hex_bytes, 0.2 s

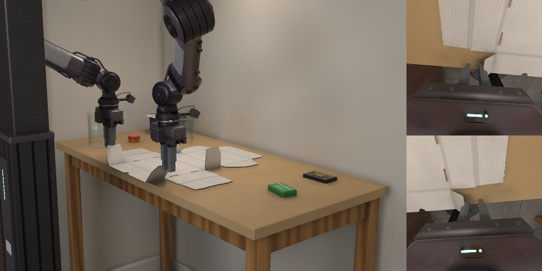R -96 393 1414, 0 100 0, 61 0 -79, 19. L -309 392 1687, 0 100 1, 61 1 -79, 19. Base. Camera 450, 0 21 98, 100 0 0

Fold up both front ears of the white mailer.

803701786800800800D2C80690277C800800800D31800800800
